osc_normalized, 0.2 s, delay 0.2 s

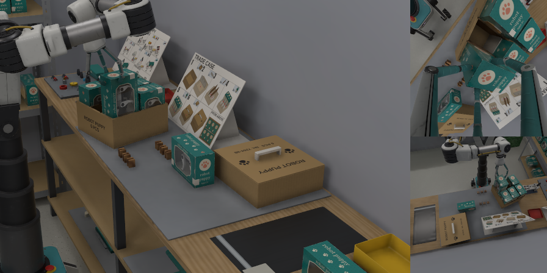R 405 100 269, 34 11 -93, 90 27 36, 63, tips 0 -25 197, 40 17 199, -41 19 199. Base. Camera -202 -2076 1044, 38 83 -41, 91 -41 1

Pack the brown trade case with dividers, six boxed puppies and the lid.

[0.000, -0.001, -0.159, 0.000, 0.000, 0.000, 0.45, 0.000, 0.000, 0.000, 0.000, 0.000, 0.000, 0.006, 0.000, 0.000, 0.000, 0.000, 0.000]
